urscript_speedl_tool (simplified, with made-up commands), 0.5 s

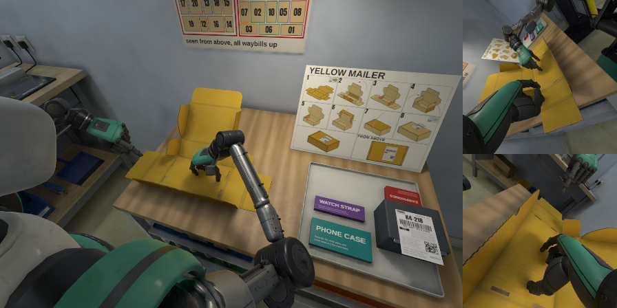R -142 597 451, 0 100 0, -93 0 37, 47, tips 15 4 123, 15 89 124, 6 43 74, -10 40 66, -22 39 59. L -419 502 512, 6 98 18, -98 3 18, 0, tips 33 -78 95, 29 -110 121, 5 -40 64, -10 -38 59, -22 -37 55. Base. Camera 1392, -7 73 68, 100 9 0

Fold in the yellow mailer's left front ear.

right: speedl(in_tool([0.000, 0.000, 0.000, 0.00, 0.00, 0.00]), a=5)
right: rq_move(129)
right: set_thumb([0.000, 0.000, 0.000])
right: set_index([0.000, 0.000, 0.000])
right: set_middle([0.000, 0.000, 0.000])
right: set_ring([0.000, 0.000, 0.000])
right: set_little([0.000, 0.000, 0.000])
left: speedl(in_tool([0.156, 0.005, -0.027, -0.02, -0.20, 0.20]), a=5)
left: rq_move(255)
left: set_thumb([0.000, 0.000, 0.000])
left: set_index([0.000, 0.000, 0.000])
left: set_middle([0.000, 0.000, 0.000])
left: set_ring([0.000, 0.000, 0.000])
left: set_little([0.000, 0.000, 0.000])
set_base([0.000, 0.000, 0.000])
